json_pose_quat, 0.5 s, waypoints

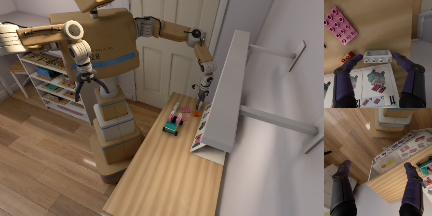R 284 -122 1081, 0 0 -100, 0 100 0, 126, tips 0 -74 146, 0 74 147. L 345 549 810, 0 0 -100, -49 87 0, 74, tips 0 45 146, 0 -45 146. Base. Camera 1023 -150 1660, -62 36 -70, 46 89 5
{"right": {"position": [0.284, -0.122, 1.081], "rotation": [0.001, 0.000, -1.000, 0.001], "gripper": 0.126, "thumb": [0.000, -0.074, 0.146], "index": [0.000, 0.074, 0.147]}, "left": {"position": [0.345, 0.549, 0.810], "rotation": [0.001, -0.256, 0.967, -0.001], "gripper": 0.074, "thumb": [0.000, 0.045, 0.146], "index": [0.000, -0.045, 0.146]}, "base": [0.000, 0.000, 0.000]}

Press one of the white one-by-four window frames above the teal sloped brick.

{"left": {"rotation": [-0.001, -0.251, 0.968, 0.001], "gripper": 0.058, "thumb": [0.000, 0.037, 0.146], "index": [0.000, -0.036, 0.146]}}
